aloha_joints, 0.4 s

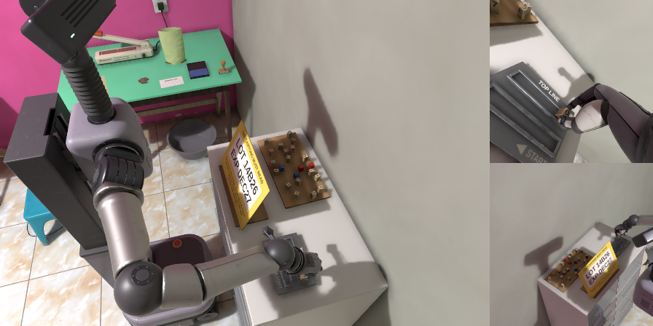R joints 141 82 20 101 82 39 -157, 478 -377 48, -7 4 -100, 100 -2 -7, 5, tips 13 26 105, 13 49 105, 6 37 53, -9 36 47. Torso joints 814. Base. Camera 264 -672 899, 14 63 -76, 97 -23 -2
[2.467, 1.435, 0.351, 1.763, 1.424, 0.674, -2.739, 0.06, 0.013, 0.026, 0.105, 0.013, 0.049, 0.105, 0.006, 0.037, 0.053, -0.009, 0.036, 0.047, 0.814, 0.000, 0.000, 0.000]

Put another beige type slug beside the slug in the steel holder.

[2.444, 1.422, 0.347, 1.742, 1.446, 0.648, -2.756, 0.00, 0.014, 0.037, 0.101, 0.014, 0.041, 0.103, 0.006, 0.038, 0.053, -0.009, 0.037, 0.047, 0.813, 0.000, 0.000, 0.000]
